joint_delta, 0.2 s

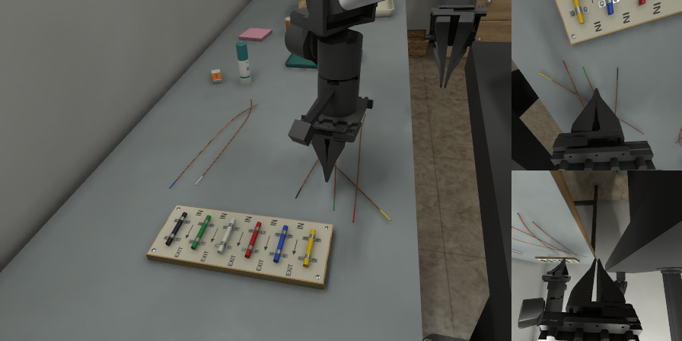R joints 6 -23 151 41 43 -74, 223 -184 880, 4 74 -67, -100 8 3, 4. L joints 42 39 84 56 90 -52, 378 60 834, 0 1 -100, 100 -8 0, 0. Camera 290 520 1214, 32 -72 -61, -94 -33 -10

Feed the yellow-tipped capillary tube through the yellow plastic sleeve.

L503508477510499661515
